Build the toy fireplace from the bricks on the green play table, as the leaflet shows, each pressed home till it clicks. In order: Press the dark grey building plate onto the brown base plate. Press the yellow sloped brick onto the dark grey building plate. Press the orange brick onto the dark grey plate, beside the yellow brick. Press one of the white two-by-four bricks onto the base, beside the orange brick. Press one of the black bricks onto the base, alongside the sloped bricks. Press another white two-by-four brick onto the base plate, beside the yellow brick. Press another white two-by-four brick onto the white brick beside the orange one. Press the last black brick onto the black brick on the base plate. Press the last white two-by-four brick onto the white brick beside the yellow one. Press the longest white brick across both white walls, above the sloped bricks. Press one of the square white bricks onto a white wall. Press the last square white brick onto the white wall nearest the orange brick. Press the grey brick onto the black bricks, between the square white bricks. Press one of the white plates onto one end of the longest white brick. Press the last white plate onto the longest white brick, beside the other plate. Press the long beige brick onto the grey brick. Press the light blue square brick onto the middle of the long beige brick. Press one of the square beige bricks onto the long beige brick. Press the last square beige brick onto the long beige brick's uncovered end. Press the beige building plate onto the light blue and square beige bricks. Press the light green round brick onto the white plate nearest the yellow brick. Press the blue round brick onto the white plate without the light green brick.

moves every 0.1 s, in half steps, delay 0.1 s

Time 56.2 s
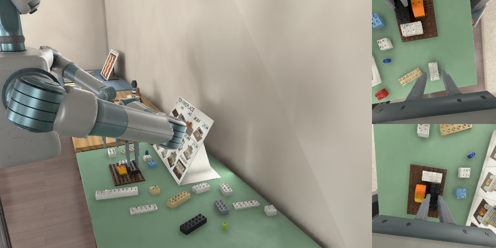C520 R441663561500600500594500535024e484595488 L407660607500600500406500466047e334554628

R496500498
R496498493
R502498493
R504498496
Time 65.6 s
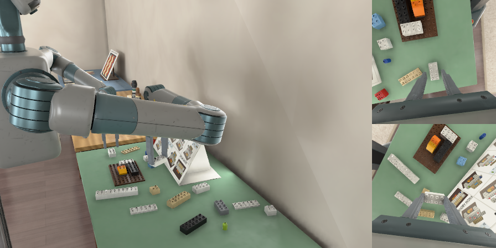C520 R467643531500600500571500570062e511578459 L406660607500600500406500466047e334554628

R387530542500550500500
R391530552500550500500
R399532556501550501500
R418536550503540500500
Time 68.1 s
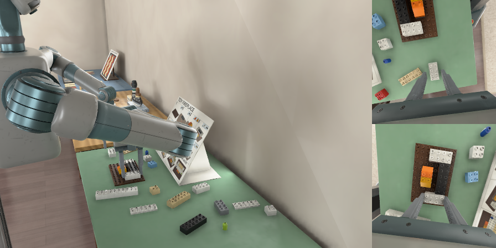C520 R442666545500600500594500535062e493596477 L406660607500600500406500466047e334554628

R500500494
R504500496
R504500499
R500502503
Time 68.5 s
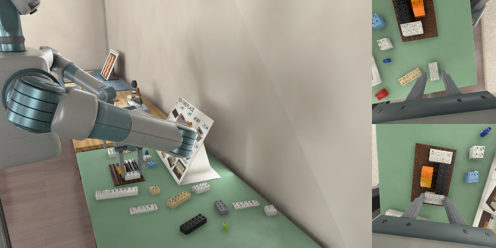C520 R442666545500600500594500535062e493596477 L406660607500600500406500466047e334554628

R499508501
R497516497
R499524496
R499528496
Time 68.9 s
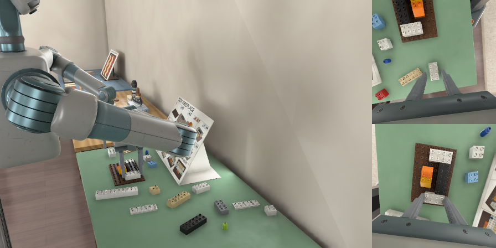C520 R442666545500600500594500535062e493596477 L406660607500600500406500466047e334554628

R500528494
hold
hold
R499512496 L500516500
R499500496 L500534500
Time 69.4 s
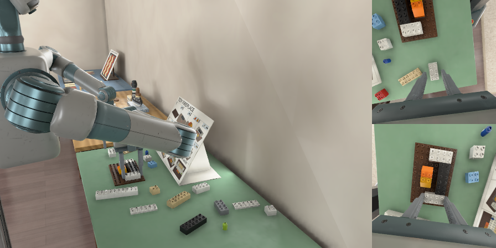C520 R442667545500600500594500535062e493597477 L406660607500600500406500466047e335554628

R499498496 L499542501
L499538499
L497524497
hold
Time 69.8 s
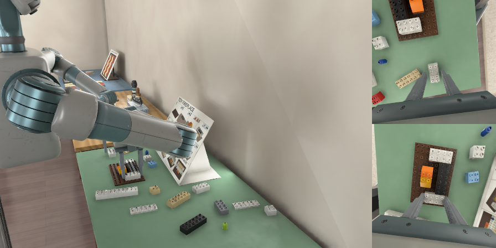C520 R442667545500600500594500535062e493597477 L406667607500600500406500466047e337556628

R499498496
R499498496500500500510 L500500497500500500460
R499498496500500500507 L500500497500500500460
L500500497500500500460
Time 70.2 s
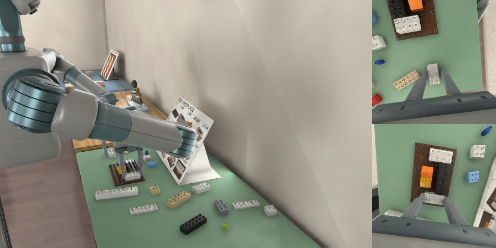C520 R442667545500600500594500535071e493597477 L406668607500600500406500466031e337556628

L499498499500500500490
R499496499 L499498499500500500490
R499486499 L499488499501500499490
R500472500 L500478497
R500460497 L500460497
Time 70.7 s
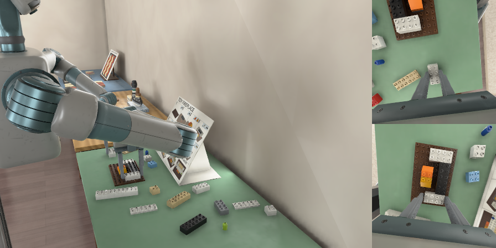C520 R442666545500600500594500535069e493596477 L406667607500600500406500466030e336556628

R502450496 L500448497500498500500
R512448481500506500500 L506444492500490500500
R529452463500514500500 L509448483499480501500
R551468435500526500500 L518460475500468500500
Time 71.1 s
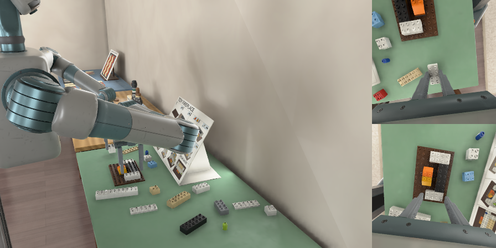C520 R443658544500600500594500534069e496592476 L407660607500600500407500464030e334554627

R571480412500538500460 L523472469500458500500
R583490395500544500500 L526482463500452500500
R588496388500546500500 L527486462500450500500
R588498386497548500500 L526488460500450500500
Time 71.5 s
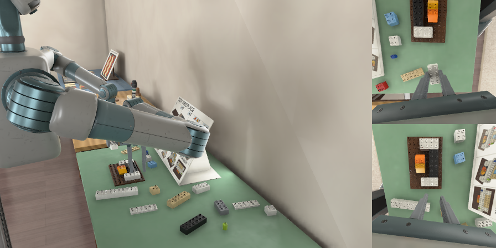C520 R454655530500600501599500515029e506592459 L410656602500600500417500444030e338554628

R589498384497548500500 L526490460500450500500
R589498384497548500500 L527490462500448500500
R591498386500548500500 L527490462500448500500e548500505
R591498386500548500500 L526490460500448500500e548496505
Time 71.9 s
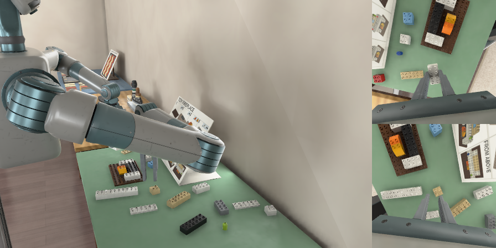C520 R468655513500600500599500488029e513592437 L415654597500600500436500423030e344554629

R591498386500548500500 L526490460500448500500
R589500384499548499500 L527490462500448500500
R589498384499548499500 L527490462500448500500
R589498384499548499500 L527490462499450499500
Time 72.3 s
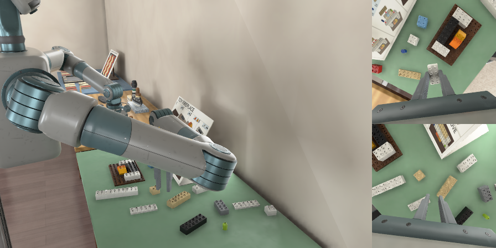C520 R482655495500600500593500463029e515591413 L419653591500600501461500408030e352554629

R591498386500548500500 L527490462499450499500
R591498386500548500500 L527490462500448500500
R586500390500546500500 L527490462500448500500
R571512409500538500500 L527490462500448500500
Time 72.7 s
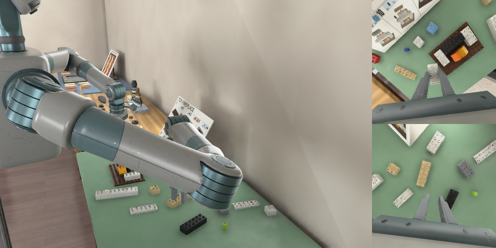C520 R497655477500600500580500440029e513587391 L424652585500600500488500401030e359555629

R550524433499528499500 L526492460500448500500
R529530460 L527492462500448500500e551504497
R512526481 L526496463500450500500e553502496
R505518493 L523506469499458499500
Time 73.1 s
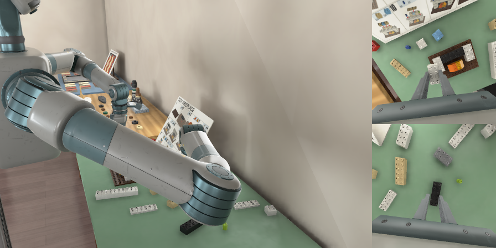C520 R505658466500600500570500428029e510586382 L428651579500600500517501401030e366556629

L517518477499466499500
R499504499500500500500 L511524485
L503526492
L500522494500496500500
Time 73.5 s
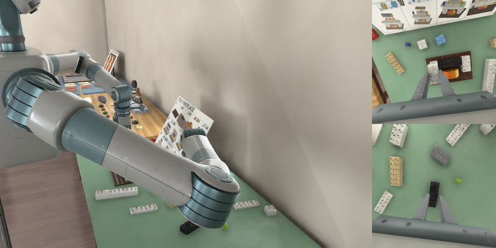C520 R505660466500600500569500428029e509586382 L431653575500600500534500406030e370559628

R499498499 L499518499
L499512499
L499508499
L499504499
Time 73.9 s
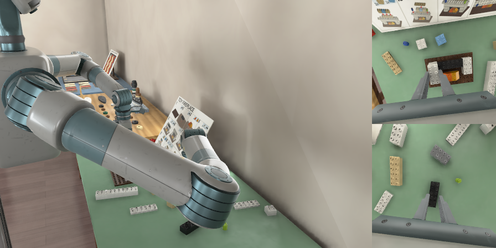C520 R505660466500600500569500428029e509586382 L431656575500600500535500406030e371560628

hold
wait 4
R499498501
hold
hold
